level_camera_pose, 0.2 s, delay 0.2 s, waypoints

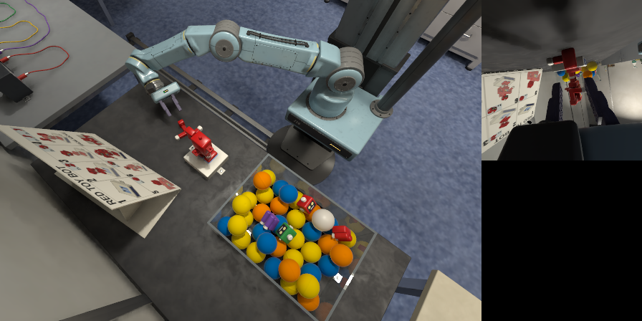R -259 706 515, 49 52 -70, 82 0 57, 32. Base. Camera 763, 1 91 41, 100 -1 0
R435676379549552430582500557032 B500500500

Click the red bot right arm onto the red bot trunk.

R438685375549552430582500557032
